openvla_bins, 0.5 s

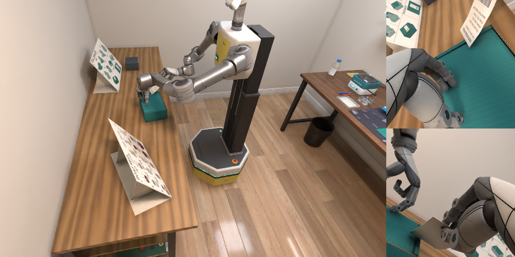R -238 -343 1596, -74 62 25, -59 -42 -69, 0, tips 17 39 132, 25 51 134, 7 51 133, -11 43 66. L -326 -185 1503, 1 80 61, 48 53 -70, 46, tips 14 -20 134, 26 -81 135, 7 -82 135, -11 -43 71. Base. Camera 1022, 6 -72 -69

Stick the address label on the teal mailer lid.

128 128 128 128 128 128 0 129 133 127 127 125 127 127 124 127 128 130 124 128 128 128 128 128 128 118 128 128 128 128 128 128 128 130 129 128 128 128 128 128 128
